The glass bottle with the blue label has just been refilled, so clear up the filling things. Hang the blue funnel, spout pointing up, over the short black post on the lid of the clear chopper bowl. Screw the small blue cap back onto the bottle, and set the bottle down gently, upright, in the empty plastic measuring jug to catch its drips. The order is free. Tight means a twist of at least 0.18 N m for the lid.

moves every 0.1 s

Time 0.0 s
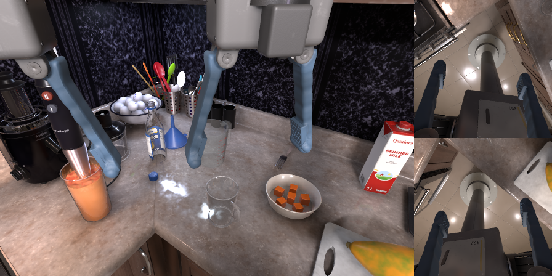C533 R513544307500600500598500521124e590510316 L457544295500600500598500522124e382508270

hold
R495504504502499501500
R486509511504498502500
R475516520508496504500
R464523529511494506500
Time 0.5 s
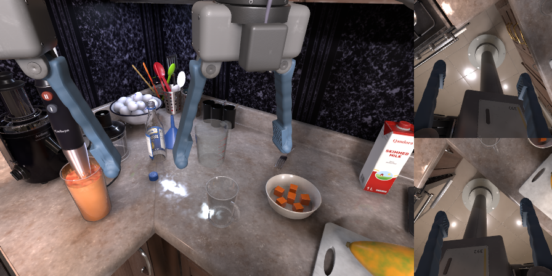C533 R507548312497600506597502525124e588511318 L457544295500600500598500522124e382508270

R458527535513493507500
R456529539514493508500
R457529541515493508500
R459529543515492508496
R461529546515492508500e488526516
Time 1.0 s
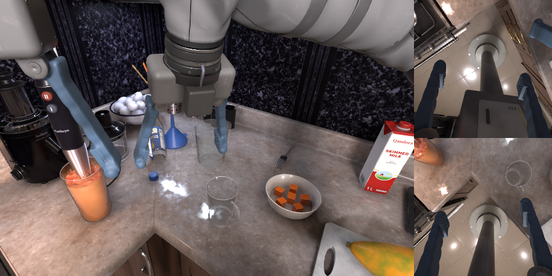C533 R488561330484595526593506537124e579518325 L457544296500600500598500522124e383508270

R463529548515492509494e491529516
R466528551515492509500e495531514
R469526553516492509500e498531513
R473525555516493508496e501533511
R476525556515493508492
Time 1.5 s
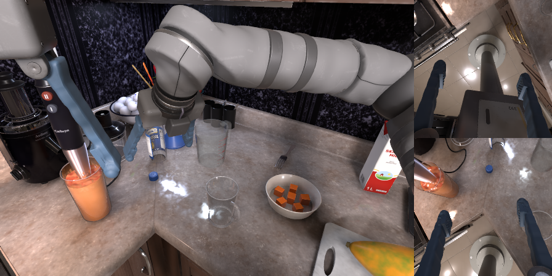C533 R473573354468584544587507549110e575531331 L457544295500600500598500522124e382508270

R480524558515493508500
R483523560515493508496
R486522561514493508500
R489521562514493508495
R492521563513493507500
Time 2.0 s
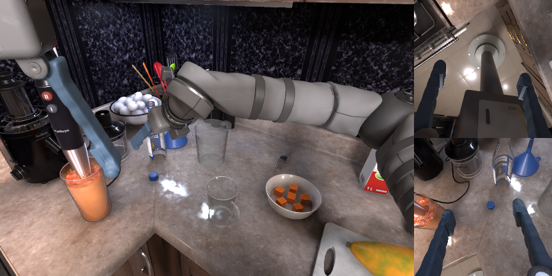C533 R466583381454569556580505560101e577547334 L457544295500600500598500522124e382508270

R496520564513494507495e507541502
R498518563513494507500
R499517561513494507500
R500514553511495506500e500524500
R500512542509497505500
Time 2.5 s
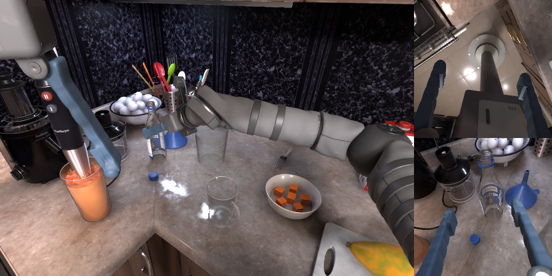C533 R464591407443554562574501568096e578563335 L457544295500600500598500522124e382508270

R500507528506498503500
R501504514503499502497
hold
R501500501
hold
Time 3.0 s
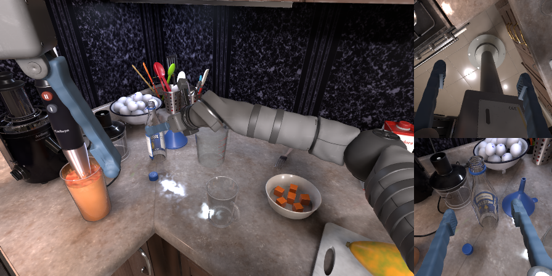C533 R464593412440550563573500569094e578566335 L457544295500600500598500522124e382508270

hold
hold
hold
R495504506500500499500e493495502 L503502503500488500497
R490508512e485492504 L507505507499475500492
R484513519e476495505 L511508511498458500500
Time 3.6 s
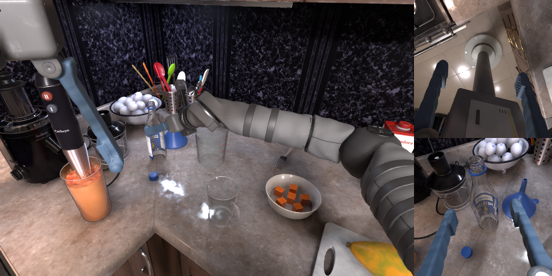C533 R462594415441550563573500569093e576564335 L458545297500600499592500540116e383508271

R481516523e470502505 L514511514498447500494
R479519524e466505504 L515512515498440501500
R479519523e466501503 L516512517498437501494
R483514518500501500500 L516512516497437501500
R487510514 L517512516498436501495
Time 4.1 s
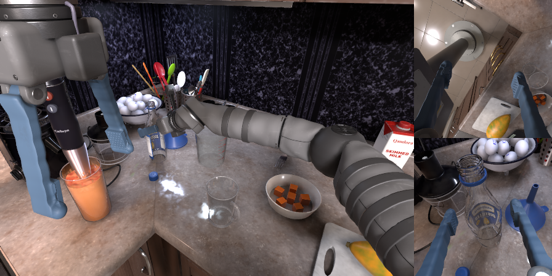C533 R453602425441551563573500568093e562565337 L465550304501600495520504598101e390512280

R493506508 L517512516498436502500
R496504504500500500460 L517512517497436503495
R499501502500500500460 L516513517497436503500e516516522
R499501501500500500460 L516513517497436504495e516518522
L516513516497437504500e517518521
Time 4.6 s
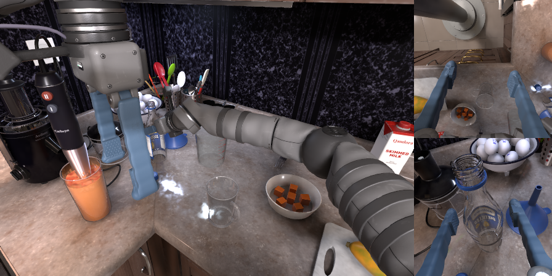C533 R452603427441551563573500568080e558565337 L473556312502600492427507568090e397518290

R500500500500500500460 L517512516497437505494e518517519
R500499500500500500460 L517512516497437505500e518517518
R500499500500500500490 L517512516497436506495e519518518
R500494500500500500490 L516512517497436506500
R501487499500500500490 L516512517497436507495
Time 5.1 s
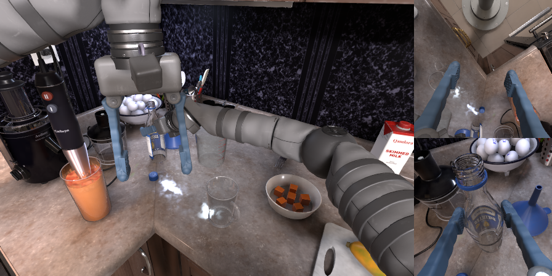C533 R452603426441551563573500568062e558565337 L480561319502599488403499475075e405526298

R505479494500499500500 L516513516497437507500
R511477486500497500500 L516513517497437507494e519513512
R522483474500495500500 L514515520497437508500
R531491462500493500500 L511518525497437508495
R538497455500492500500 L507524532498437508500e514517509
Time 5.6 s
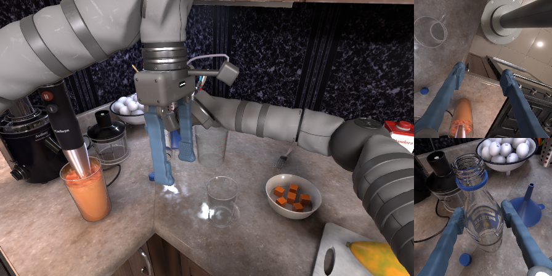C533 R460596416438551560569499572062e570561336 L487568329503599486470488405063e414533304

R540499452500491500500 L501529540499440508497
R540499451500491500500 L492533547500448507500
R539499451500491500500 L485535550502459505500
R539499451499491500500 L479536551504471504500
R539499451499490500500 L476535551505480503500
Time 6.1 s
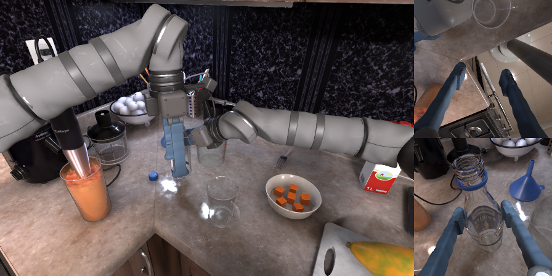C533 R478596394431551551559499581062e597560328 L482584351503599489539489408060e418543307

R539500452500491500500 L473535550505488502500
R536503456500491500500 L471534550505494501497
R526511467 L469534549506497501500
R516518480499496500500 L469533549506498501500
R507518491 L469534550506499501500
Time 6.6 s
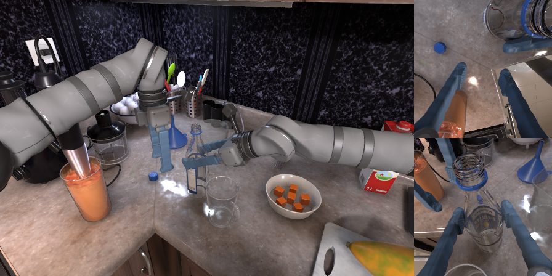C533 R491600379426551544551500586062e615561317 L468600373502600496548496412057e419550309

R503513497 L470533550507499501500
R501508499 L471533548507499501500
R500505500 L472530546506499501500
L477525538505499501500
L483518529
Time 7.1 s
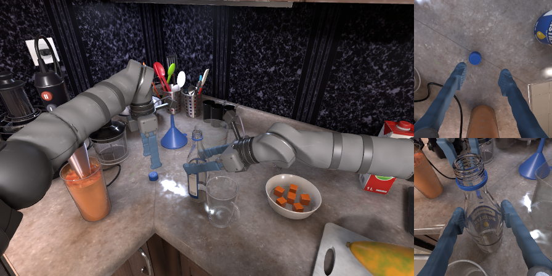C533 R491603378426551543550500586062e615563317 L456613393501600503551502414057e430556311

L490510517503500501500
hold
hold
hold
hold
hold
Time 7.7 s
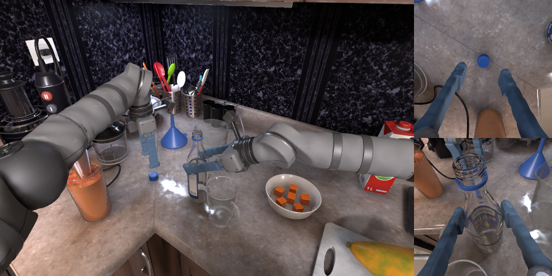C533 R491603378426551543550500586062e615563317 L454615396501600505551504414057e436556311

hold
L500511501501500500496
L499522501501500500493
L499535501
L499539501
L500537500501501500500
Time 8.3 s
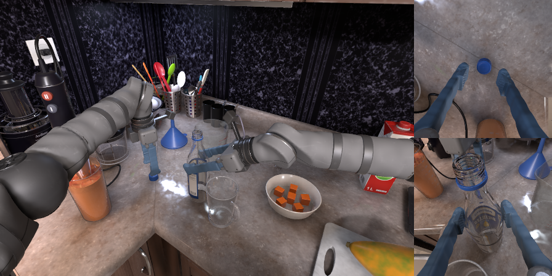C533 R491603378426551543550500586062e615563317 L454626396500600506550505414050e434563311

L499529501
L499517501
L500508500
hold
hold
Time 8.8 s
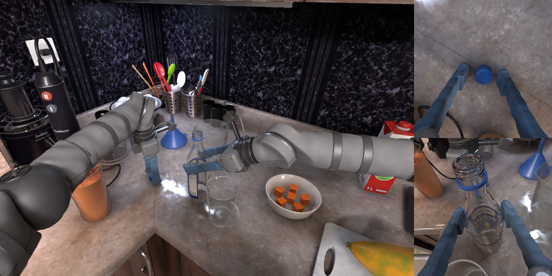C533 R491603378426551543550500587062e615563317 L454634397501600507550506413050e433567311

hold
L500500500500500500460
L500500500500500500460
L500500500500500500460
L500500500500500500460
L500500500500500500470
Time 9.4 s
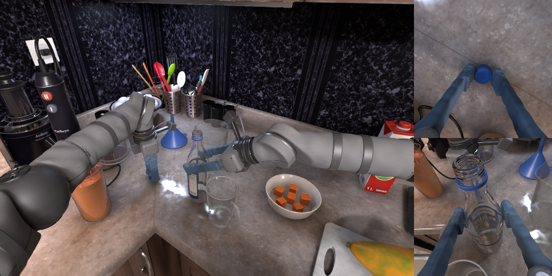C533 R491603378426551543550500586062e615563317 L454634397500600507550506413030e433567311

hold
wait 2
L501488500
L501474500500499500500
L504457498500496500500
L507447495499493500500
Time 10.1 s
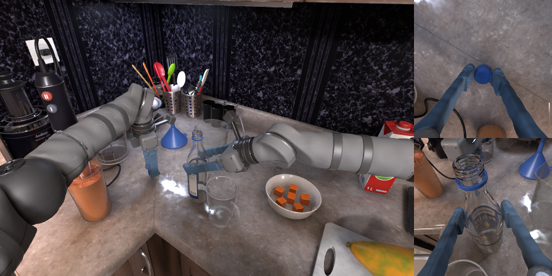C533 R491603378426551543550500586062e615563317 L455626396500600507551506414029e432563311

L512440492499489500500e501471500
L516439489499485500500
L519439488499483500500
L520440488499482500500
L520440487499482500500
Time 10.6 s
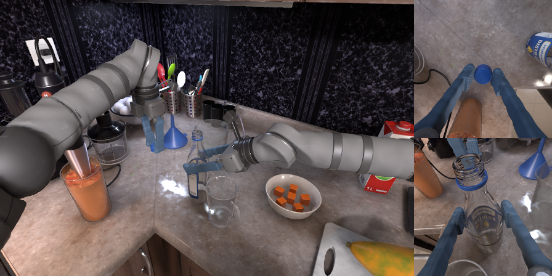C533 R491603378426551543550500586062e615563317 L462598392499600506569505428029e434549311

L520440487500482500500
L521440486500482500500
L525444486500482500500
L536456483500484500500
L546471480500487501500
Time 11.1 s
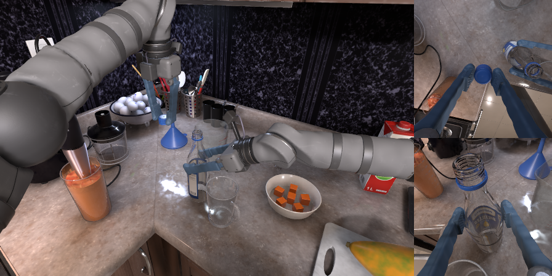C533 R491603378426551543550500587062e615563317 L473572386498600506587505450029e447533307

L553488478500490501500
L553501479500493500500
L541512484
L526517490499498499500
L511513496
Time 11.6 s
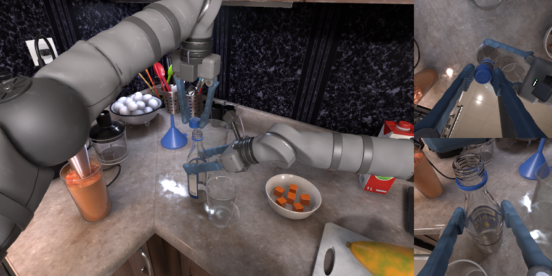C533 R491603378426551543550500587062e615563317 L493572377496600506591506460029e453533307

L504507498
L501502499
hold
hold
hold
L498500501
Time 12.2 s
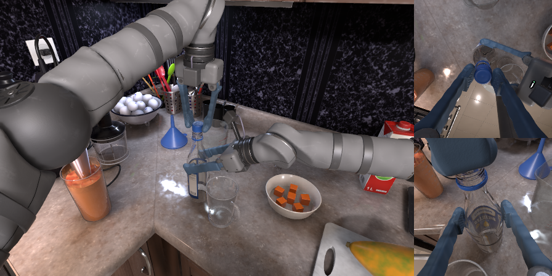C533 R491603378426551543550500587062e615563317 L494574377496600505592505460029e453534307

L497501501
L497503501
L499504500
L500505500
L501505500
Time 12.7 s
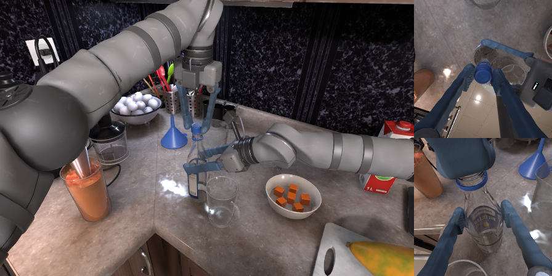C533 R491603378426551543550500587062e615563317 L493575377496600505592505460029e452535307

L500505500
L500506500
L500508500
L500500501
hold
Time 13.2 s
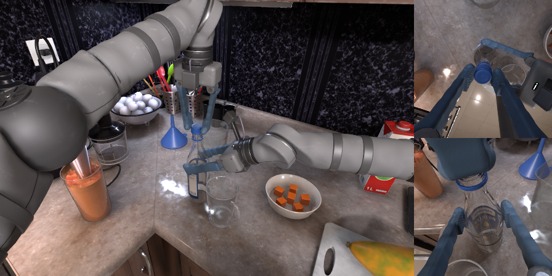C533 R491603378426551543550500587062e616563317 L493576377496600505592505460029e451535308

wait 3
R500500500500500500500
hold
L501499499
L501500499
L501503499
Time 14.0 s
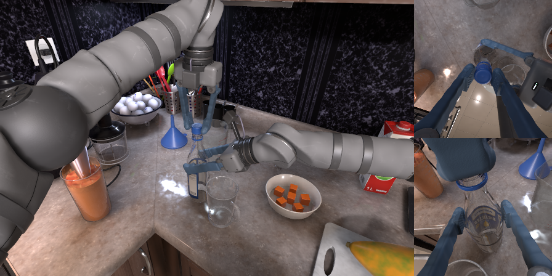C533 R491603378426551543550500586062e615563317 L494575377496600505592505460029e451535307

L500506500e495500501
L500507500
L500506500
L500506500
L500505500
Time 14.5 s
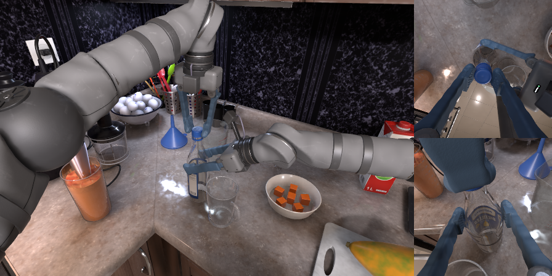C533 R491603378426551543550500586062e615563317 L494578377496600505592505460030e450536308

L500503500
hold
hold
L500500500500500500500
hold
hold
hold
L500500500500500500516
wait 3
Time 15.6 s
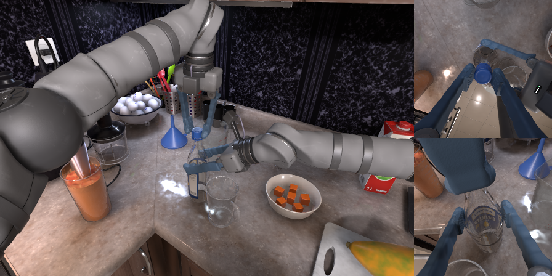C533 R491603378426551543550500586062e615563317 L494578377496600506592506460033e449536308

hold
hold
L500500500499500499500
L500502500497499497500
L500503500495499496500
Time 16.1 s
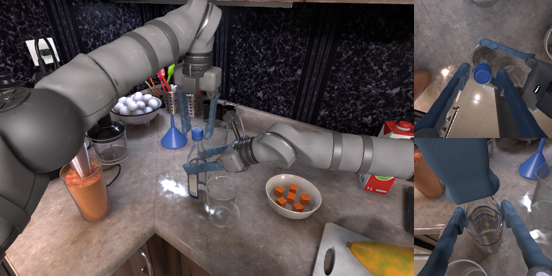C533 R491603378426551543550500586062e615563317 L494579377498600503592503461046e450536308

L500502500496499497500
L501501500
hold
L500500500500500500460
L500500500500500500460
L500500500500500500460
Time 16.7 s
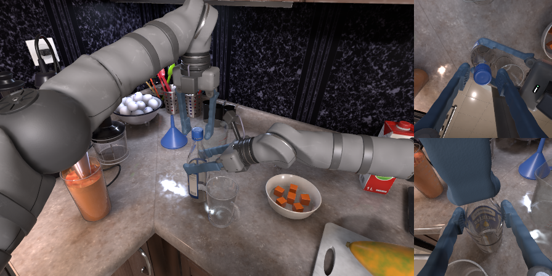C533 R491603378426551543550500586062e615563317 L494579377500600500592500461046e452536308

hold
L500500500500500500460
L500500500500500500490
L500500500500500500490
L500500500500500500490
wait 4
L500500500500505500500
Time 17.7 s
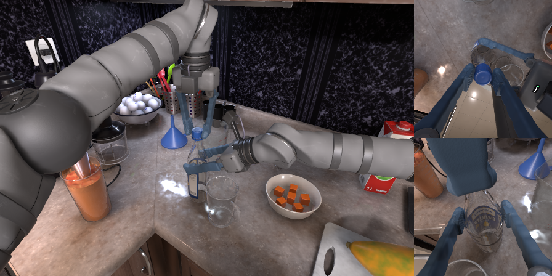C533 R491603378426551543550500586062e615563317 L494579377500600500592500461029e452536308

L500501500500522500500
L500502500500540500500
L500503500500552500500
L500503500500555501500
L500503500500556501500
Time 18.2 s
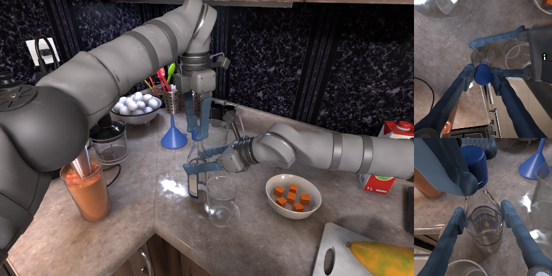C533 R491603378426551544550499586062e615563317 L494579377501600500548500412029e451535308

L500502500500556501500
L500502500500556501500
L500502501500557501500
L500502501500557501500
L500502501501556500500
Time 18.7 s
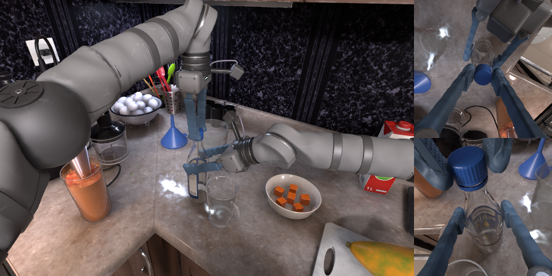C533 R491603378426551543550500586062e615563317 L494579377500600499461500408029e453533307

L500502500501556500500
L500502500501556500500
L500502501501557500500
L500502501501557500500
L500502501501556500500
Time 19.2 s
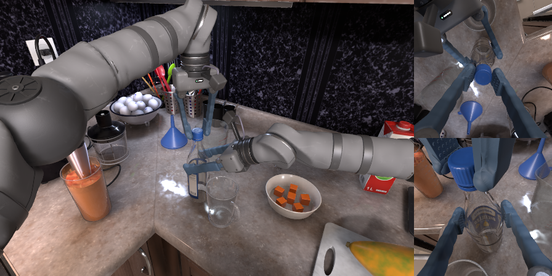C533 R491603378426551544550499586062e615563317 L494580377500600500404500472029e452532307

L501502501501556500500
L501501501500556500500
L501502501500557500500
L500502501500557500500
L500502500500556500500
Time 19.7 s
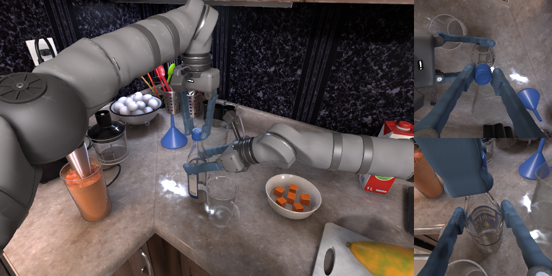C533 R491603378426551543550499586062e615563317 L494580377500600500418500557029e453531306

L500501500500556499500
L500501500500556500500
L500502500500556500500
L500502500500553500500
L500502500500549500500
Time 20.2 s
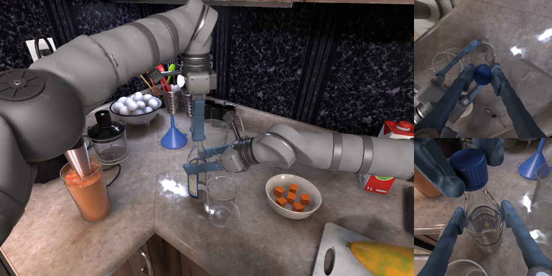C533 R491603378426551544550499586062e615563317 L494580377500600500490500600029e453530306

L500502501500543500500
L500502501500538500500
L500501501500533500500
L500501500500528500500
R500499500500500500500 L500500500500498500500
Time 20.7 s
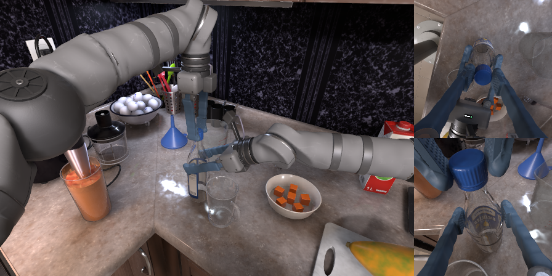C533 R491603379426551544551499586062e615563317 L494580377500600500541500591029e453529306

hold
hold
hold
hold
R500500500500501500518 L500500500500498500522
hold
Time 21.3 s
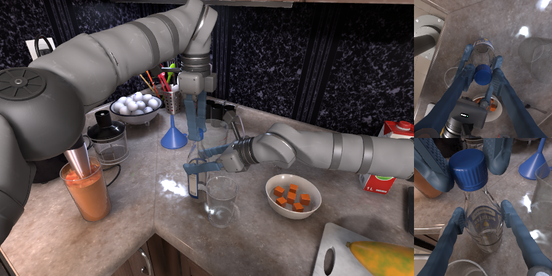C533 R491603378426551543550499587062e615563317 L494580377500600500530500595029e453529306

L500500500500499500500
hold
hold
hold
L500499500
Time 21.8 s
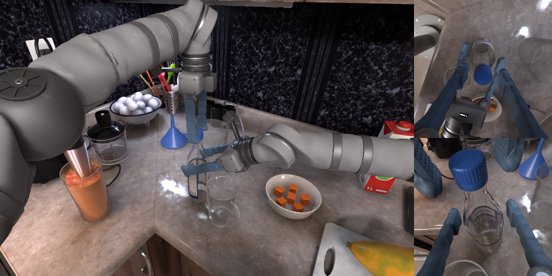C533 R491603378426551544551499586080e615563317 L494580377500600500530500595051e453529306

R500494500500503500500 L498488497
R500487501501506501490 L495473493502500500500
R500478501501510501500 L488464485504500499500
R501473502501513502500 L481463478506500498500
R500468502502515502500 L475465471508500496500
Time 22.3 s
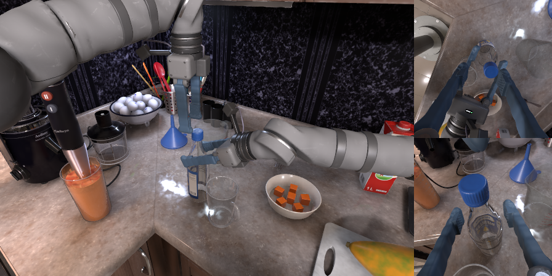C533 R491595379432549554562500579070e615563317 L489568371501600506530494595051e442521303

R500466502502516502488 L472464465510500496500
R500467501502515502482 L469462462511500496500
R501474501501512502500 L468461460511500496500
R501482501501508502460 L467461460510500496500
R500491501501504501460 L467461460510500496500e443490466
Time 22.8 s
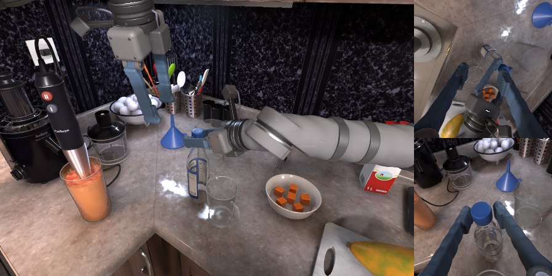C533 R491583379442546567575500566025e611559320 L475550354507597524529475592051e409510291

R500496501501502500463 L467462461510500496500
L468463462510500496500
L471466466509500497500
L477472472507500498500
L484481481505500498500
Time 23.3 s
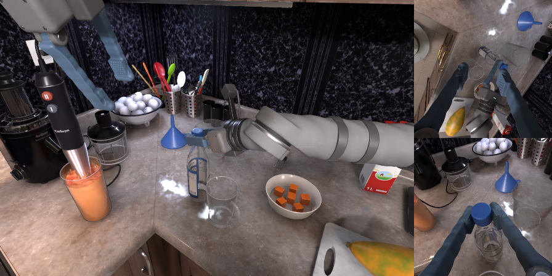C533 R491583380442546568576500565023e611559320 L462535338512591539527459587051e388507275

L492490490
hold
hold
L500500500
hold
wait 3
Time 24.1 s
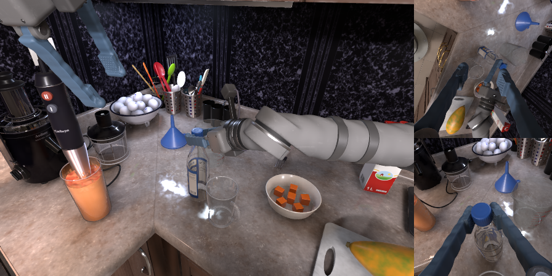C533 R491583380442546568576500565023e611559320 L460533337513591540526458587051e385507272

hold
R501490500
R502480501
R506466504
R510457509500501500500
R518450517500502500500
